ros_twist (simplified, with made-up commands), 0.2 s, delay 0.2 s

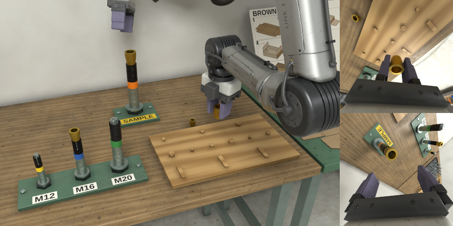R 481 -1 301, -8 41 -91, -25 87 41, 94. L 130 112 150, 0 0 -100, -93 37 0, 30. Base. Camera -68 915 672, 33 -77 -55, -92 -39 -1

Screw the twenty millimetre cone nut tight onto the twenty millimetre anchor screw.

right_twist: {linear: {x: 0.000, y: 0.000, z: 0.000}, angular: {x: 0.00, y: 0.00, z: 0.00}}
right_gripper: {position: 0.094}
left_twist: {linear: {x: 0.177, y: 0.137, z: 0.060}, angular: {x: 0.05, y: -0.01, z: 0.64}}
left_gripper: {position: 0.021}
cmd_vel: {linear: {x: 0.000, y: 0.000}, angular: {z: 0.00}}
